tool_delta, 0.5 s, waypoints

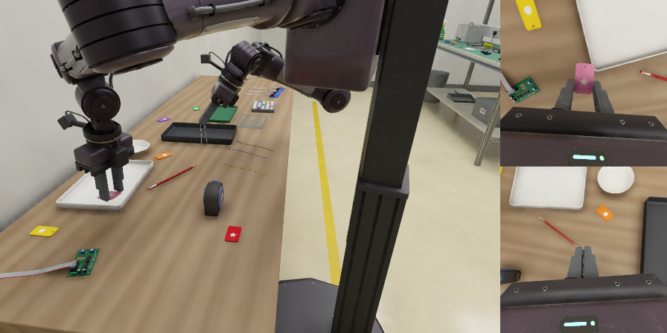R -129 315 897, -58 81 -8, -9 3 100, 2. L -299 380 616, -9 99 7, 42 -3 91, 30. Base. Camera 456, 0 46 89, 100 -1 0

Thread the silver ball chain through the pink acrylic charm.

R567498543522514471504 L566552508482497555498 B500500500
